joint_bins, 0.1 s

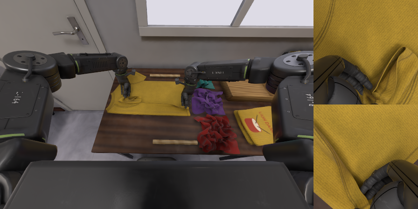R joints 93 35 -119 91 -75 72 -131, 433 -160 796, -79 -1 -61, 61 1 -79, 22, tips 12 22 104, 18 57 105, 3 57 105, -10 57 102, -24 58 92. L joints 91 29 -117 72 107 -76 31, 502 185 799, -76 8 -64, -64 7 77, 23, tips 13 -22 105, 18 -57 105, 3 -57 105, -11 -57 102, -23 -58 91. Torso joints 654. Base. Head 0 58. Camera 124 0 1310, 53 0 -85, 0 -100 0

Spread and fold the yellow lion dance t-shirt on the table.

129 127 129 125 127 128 126 69 128 128 128 128 128 128 128 128 128 128 128 128 128 128 128 130 126 124 125 130 132 126 71 128 128 128 128 128 128 128 128 128 128 128 128 128 128 128 128 128 128 128 128 128
